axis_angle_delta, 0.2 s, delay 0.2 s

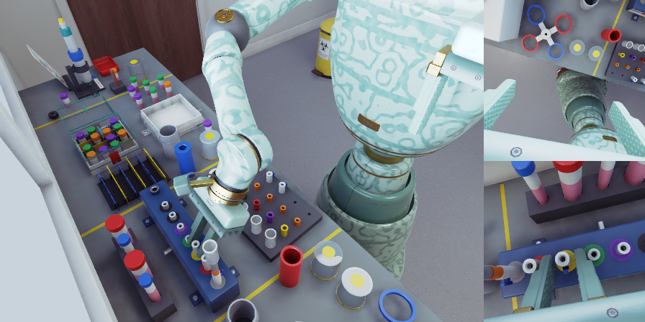R 644 -17 91, 55 -4 -83, -8 -100 0, 25. L 444 258 411, 0 0 -100, 0 -100 0, 110. Base. Camera 768 296 657, -41 -55 -73, -77 64 -4

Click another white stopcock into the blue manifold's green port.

right position: -5.0 -0.3 1.9; rotation: 0.00 0.03 1.00 0.5
left position: 0.0 0.0 0.0
base: 0.0 0.0 0.0
